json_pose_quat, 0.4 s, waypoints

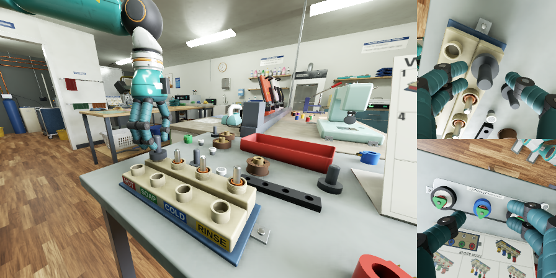R 361 -292 242, 1 0 -100, -52 86 0, 49, tips 0 -34 146, 12 33 147, -12 33 147. L 299 383 94, 1 0 -100, 84 54 0, 45, tips 0 32 146, 12 -30 147, -12 -31 146. Base. Camera 172 68 186, 66 70 -28, 73 -68 0
{"right": {"position": [0.361, -0.292, 0.242], "rotation": [0.005, -0.269, 0.963, -0.001], "gripper": 0.049, "thumb": [0.000, -0.034, 0.146], "index": [0.012, 0.033, 0.147], "middle": [-0.012, 0.033, 0.147]}, "left": {"position": [0.299, 0.383, 0.094], "rotation": [0.003, 0.477, 0.879, 0.000], "gripper": 0.045, "thumb": [0.000, 0.032, 0.146], "index": [0.012, -0.030, 0.147], "middle": [-0.012, -0.031, 0.146]}, "base": [0.000, 0.000, 0.000]}

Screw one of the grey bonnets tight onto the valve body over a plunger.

{"right": {"gripper": 0.050, "thumb": [0.000, -0.035, 0.146]}, "left": {"position": [0.299, 0.383, 0.084], "rotation": [0.001, 0.258, 0.966, -0.003], "gripper": 0.046, "thumb": [0.000, 0.032, 0.145], "index": [0.012, -0.031, 0.147]}}
